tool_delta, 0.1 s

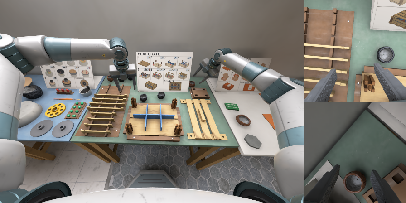R 379 511 699, -14 92 38, 54 39 -75, 69. L -161 431 489, -7 98 18, 98 4 20, 84. Base. Head 0 49. Camera 586, 0 75 66, 100 0 0

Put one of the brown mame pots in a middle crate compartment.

R493500498500498524500 L564467514502509490500 B500500500
